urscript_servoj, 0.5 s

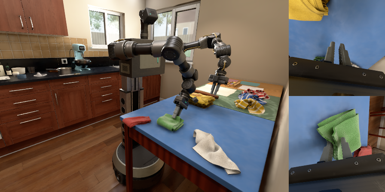R joints 97 -19 -136 82 -79 16 1, 480 -109 880, 3 -57 -82, 4 -82 57, 22. L joints 109 33 -122 97 -51 22 62, 555 203 991, -3 -31 -95, 100 -9 0, 13. Torso joints 764. Base. Camera 905 -738 1266, -71 62 -33, 66 75 2
servoj([1.6987, -0.3232, -2.3666, 1.4394, -1.3728, 0.2854, 0.0235]) # right
rq_move(203) # right
servoj([1.9042, 0.5710, -2.1280, 1.6890, -0.8855, 0.3910, 1.0878]) # left
rq_move(226) # left
set_torso([0.764])
set_base([0.000, 0.000, 0.0000])

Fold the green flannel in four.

servoj([1.7877, -0.1439, -2.1967, 1.6230, -1.2562, 0.2215, 0.0830]) # right
servoj([1.9043, 0.5692, -2.1276, 1.6889, -0.8860, 0.3907, 1.0893]) # left
set_base([0.000, 0.000, 0.0005])
